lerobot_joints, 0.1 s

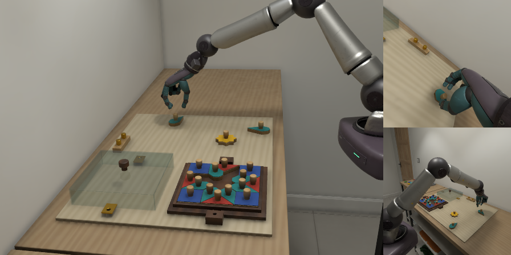R joints 45 45 22 72 -4 30 -18, 645 -308 94, 0 1 -100, 97 -22 0, 33, tips 15 23 124, 24 71 126, 6 71 125, -10 40 66, -22 39 59. Torso joints 643. Base. Camera 684 1126 626, -6 -92 -40, -100 8 -4
{"j1.pos": 45.2, "j2.pos": 45.0, "j3.pos": 21.7, "j4.pos": 72.1, "j5.pos": -4.3, "j6.pos": 30.0, "j7.pos": -18.2, "grip.pos": 34, "thumb_x.pos": 14.8, "thumb_y.pos": 23.1, "thumb_z.pos": 124.4, "index_x.pos": 24.1, "index_y.pos": 70.8, "index_z.pos": 125.8, "middle_x.pos": 5.9, "middle_y.pos": 70.7, "middle_z.pos": 125.2, "ring_x.pos": -9.9, "ring_y.pos": 40.4, "ring_z.pos": 66.0, "little_x.pos": -21.7, "little_y.pos": 39.4, "little_z.pos": 59.2, "t1.pos": 643.2, "forward.pos": 0.0, "left.pos": 0.0, "turn_left.pos": 0.0}

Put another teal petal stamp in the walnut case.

{"j1.pos": 46.5, "j2.pos": 49.4, "j3.pos": 22.7, "j4.pos": 68.3, "j5.pos": -7.2, "j6.pos": 29.6, "j7.pos": -18.0, "grip.pos": 34, "thumb_x.pos": 14.7, "thumb_y.pos": 23.2, "thumb_z.pos": 124.4, "index_x.pos": 24.1, "index_y.pos": 70.9, "index_z.pos": 125.8, "middle_x.pos": 5.9, "middle_y.pos": 70.6, "middle_z.pos": 125.3, "ring_x.pos": -9.9, "ring_y.pos": 40.4, "ring_z.pos": 66.2, "little_x.pos": -21.5, "little_y.pos": 39.5, "little_z.pos": 59.3, "t1.pos": 643.1, "forward.pos": -0.1, "left.pos": 0.1, "turn_left.pos": 0.0}
